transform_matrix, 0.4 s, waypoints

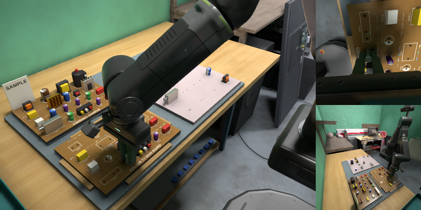R 433 396 809, 0 1 -100, 100 -1 0, 14. Camera 112 680 1291, 50 -62 -60, -77 -64 1
matrix: 0.014 1.000 -0.003 0.433 1.000 -0.014 0.007 0.396 0.007 -0.003 -1.000 0.809; gripper: 0.014

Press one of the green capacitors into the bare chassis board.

matrix: 0.014 1.000 -0.002 0.433 1.000 -0.014 0.001 0.396 0.001 -0.002 -1.000 0.810; gripper: 0.029
